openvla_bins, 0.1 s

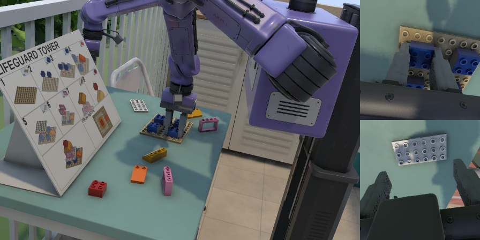R -313 -166 1353, -14 91 40, -16 -42 89, 94. L -17 32 1146, -14 90 40, -95 -24 19, 31. Base. Camera 515, 14 -90 -40

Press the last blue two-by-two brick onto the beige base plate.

128 128 128 128 128 128 255 128 128 128 128 128 128 56 128 128 128
